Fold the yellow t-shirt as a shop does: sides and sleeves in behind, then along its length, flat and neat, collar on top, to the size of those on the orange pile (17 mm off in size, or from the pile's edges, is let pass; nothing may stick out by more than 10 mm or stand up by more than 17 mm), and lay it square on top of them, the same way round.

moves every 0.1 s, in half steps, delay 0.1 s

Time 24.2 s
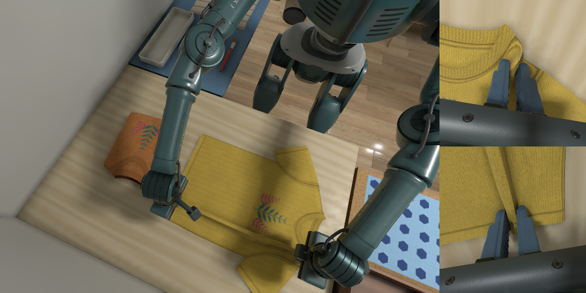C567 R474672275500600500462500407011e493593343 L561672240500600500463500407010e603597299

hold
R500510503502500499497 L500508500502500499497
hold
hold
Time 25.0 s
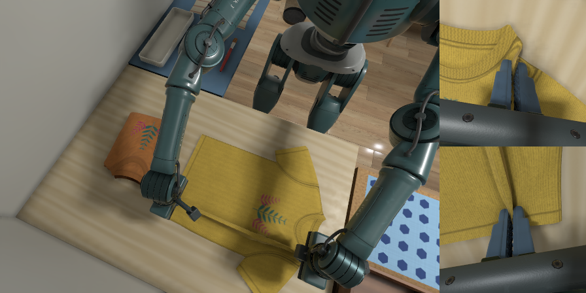C567 R474672275500600500462500407003e493593343 L561672240500600500463500407005e601598301

hold
hold
L500508500
hold
hold
R501508502
hold
hold
R501510502
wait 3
R501508502 L500510500
hold
R501510502
L500508500
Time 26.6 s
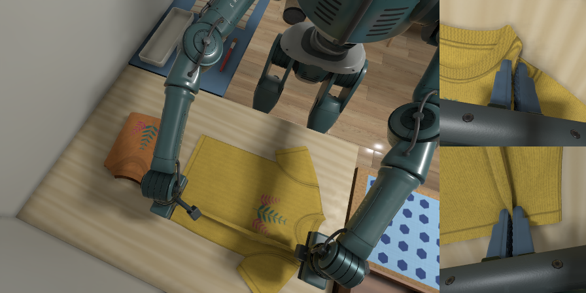C567 R474672275500600499463500407003e493593343 L561672240500600500463500407005e601599301

hold
hold
hold
hold
R501508502
hold
hold
R501510502
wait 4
L498510501
R501508502
L500508500
R500510500
hold
hold
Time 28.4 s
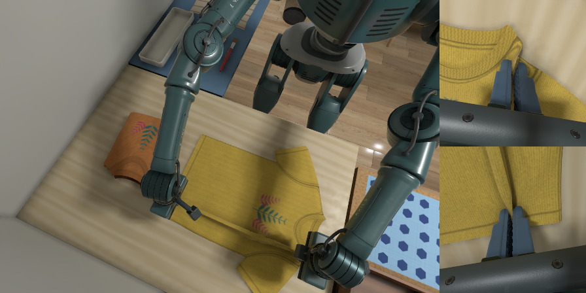C567 R474672275500600500463500407003e493593343 L561672240500600500463500407005e600599301

hold
R501508502
L498510501
hold
L500508500
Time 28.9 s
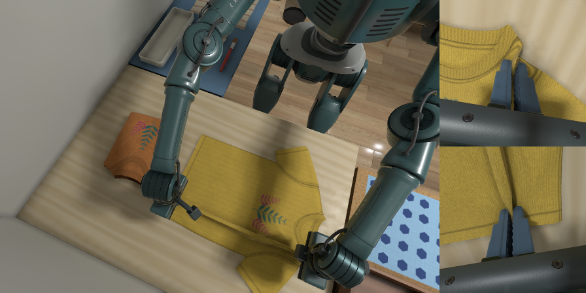C567 R474672275500600499463500407003e492593343 L561672240500600500463500407005e600599301

R500510500
hold
hold
hold
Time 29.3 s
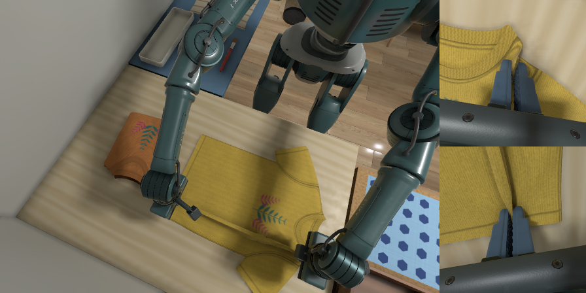C567 R474672275500600500463500407003e493593343 L561672240500600500463500407005e600599301

hold
R501508502 L498510501
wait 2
L500508500
R500510500
